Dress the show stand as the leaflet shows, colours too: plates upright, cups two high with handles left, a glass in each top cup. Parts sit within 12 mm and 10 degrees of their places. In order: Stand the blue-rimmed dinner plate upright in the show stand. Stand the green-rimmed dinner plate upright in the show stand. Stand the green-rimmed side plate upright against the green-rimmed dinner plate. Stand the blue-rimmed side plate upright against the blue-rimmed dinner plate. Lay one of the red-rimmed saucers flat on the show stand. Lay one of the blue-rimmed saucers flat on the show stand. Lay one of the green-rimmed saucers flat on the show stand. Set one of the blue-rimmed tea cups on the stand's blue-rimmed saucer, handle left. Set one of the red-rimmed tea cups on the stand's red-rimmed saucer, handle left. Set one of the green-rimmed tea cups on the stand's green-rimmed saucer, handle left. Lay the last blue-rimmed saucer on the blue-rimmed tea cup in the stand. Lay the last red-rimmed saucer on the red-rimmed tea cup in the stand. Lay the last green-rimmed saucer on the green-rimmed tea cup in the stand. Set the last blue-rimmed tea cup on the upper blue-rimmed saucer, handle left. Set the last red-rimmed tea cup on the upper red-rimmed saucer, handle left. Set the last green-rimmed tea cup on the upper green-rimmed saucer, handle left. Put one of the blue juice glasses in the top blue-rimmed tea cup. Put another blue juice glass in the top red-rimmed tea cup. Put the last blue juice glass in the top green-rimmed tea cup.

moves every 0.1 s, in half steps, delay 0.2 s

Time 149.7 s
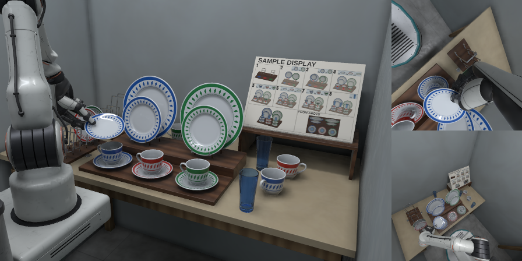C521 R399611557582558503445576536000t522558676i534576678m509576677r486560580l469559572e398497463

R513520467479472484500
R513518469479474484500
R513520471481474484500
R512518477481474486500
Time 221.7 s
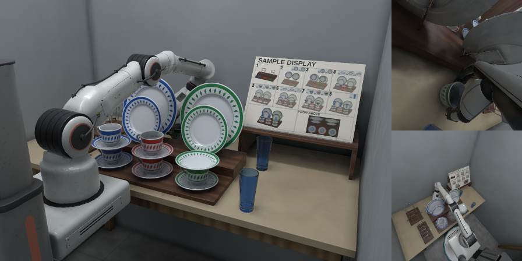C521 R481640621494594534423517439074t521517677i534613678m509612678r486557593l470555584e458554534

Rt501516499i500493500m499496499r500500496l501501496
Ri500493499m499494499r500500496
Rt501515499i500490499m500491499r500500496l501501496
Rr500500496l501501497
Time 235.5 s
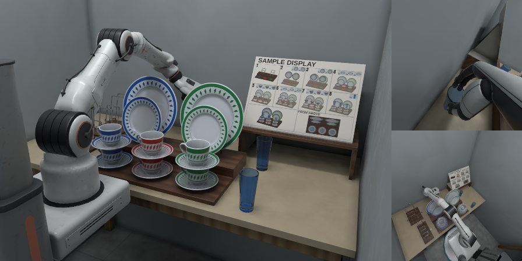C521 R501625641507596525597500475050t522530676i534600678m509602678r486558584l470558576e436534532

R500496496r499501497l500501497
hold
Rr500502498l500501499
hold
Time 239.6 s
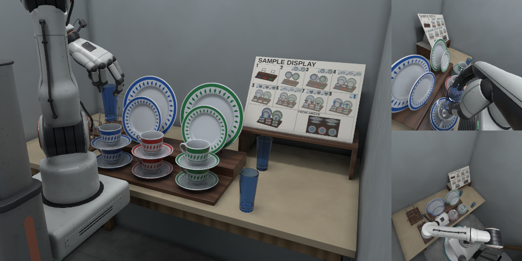C521 R421576551512596524591499458050t522530676i534600678m509602678r486560580l469560572e419494451

hold
R502498500500500502500
hold
R500500498
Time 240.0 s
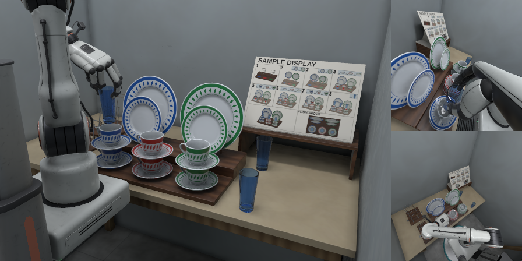C521 R420577550511597523591500459050t522530676i534600678m509602678r486560580l469560572e420494451

R500508498
R500518498
R502530500
R502540500
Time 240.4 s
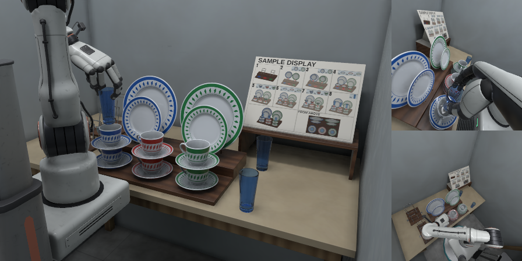C521 R420579550510597523591500458050t522530676i534600678m509602678r486560580l469560572e420494451

R500546498
R500546498
R500548498
R500544498
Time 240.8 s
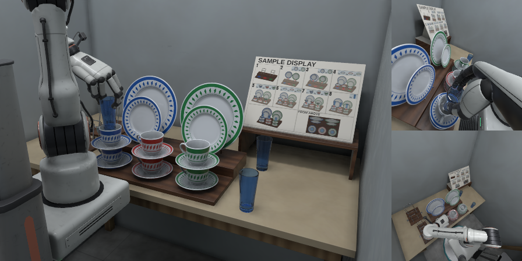C521 R420588550511597523591500458050t522530676i534600678m509602678r486560580l469560572e419494453

R500536498
R500526498t500511498i500494499m499494498r500501500
R502514498t500504500i500498500m500498500
R502506500t500499500i500501500m500501500r500499500
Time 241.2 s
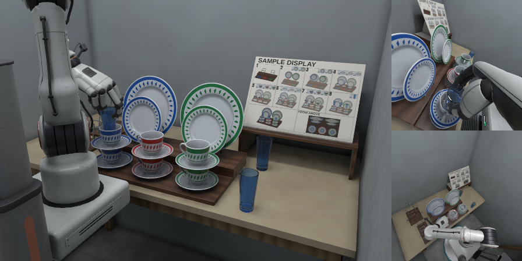C521 R420597550511597523591500458050t522530676i534600678m509602678r486560580l469560572e417494457

Rt500499500i499501500m500501500r500499500
Rt500498500i500502500m500502500
Rt500498500i500502500m500503500
R500500498t500495500i500507500m500506500r500500502l500499502
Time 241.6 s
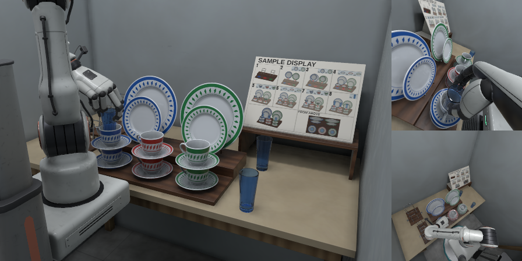C521 R420599550511597524591500458053t522528677i534602678m509603678r486560580l469560572e417494458

Rt500490500i500512500m500510500r500497504l500500504
Rt500492500r500498508l501497507
Rl501499504
Rr500500504l501498506
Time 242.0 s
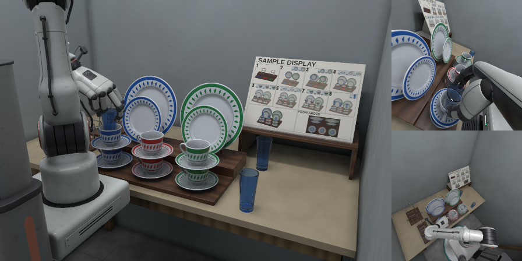C521 R420599550511597524591500458070t522521677i534612678m509612678r486558583l469559575e417494458

R502500500r500500503l501498504
R504500500r500500503l501498504
Rr500500503l500500502
Rr500500503l500500502
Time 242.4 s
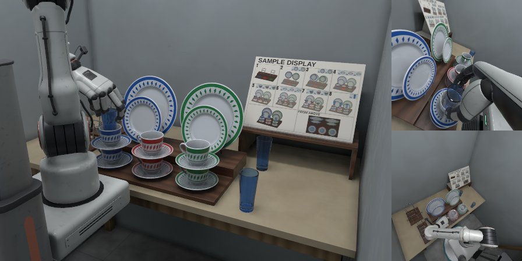C521 R420599550511597524591500458075t522518677i534615678m509614678r486557590l470556582e417494458

hold
hold
R500492500
R500484498
R502470498
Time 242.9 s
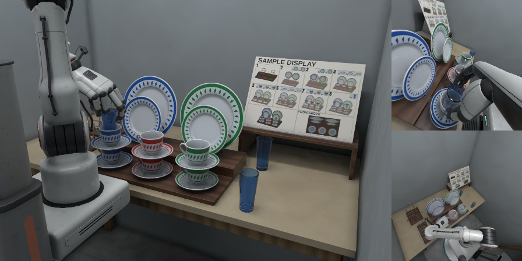C521 R420599550511597523591500458075t522518677i534615678m509614678r486557593l470555585e417494458

R504458498500498500500
R514454497
R528458497498498502500t500499500i500501500m500502500
R557470493496498504500
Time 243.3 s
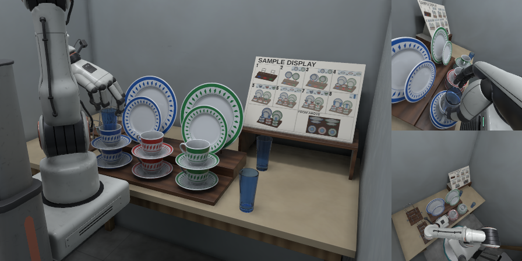C521 R420592550510597524591500459075t522518677i534615678m509614678r486557593l470555585e418494455

R583482490494498503500
R604494488492498503500
R612498489492498503500
R614502487494498501500
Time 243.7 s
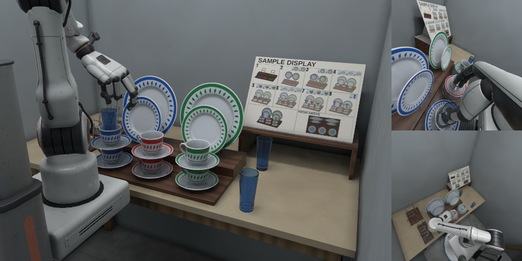C521 R434586549506598520592502461077t522517677i534616678m509616678r486557593l470555585e419495448

R614504485494496499500
R614506483494496499500
R614506485494498497500
R614506485494498497500
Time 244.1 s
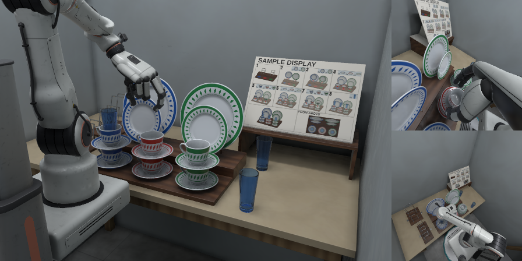C521 R458587546502599515593504464077t522517677i534616678m509616678r486557593l470555585e414495444

R614506483494498497500
R614506483496496498500
R614510483496496498500
R612510483496498498500
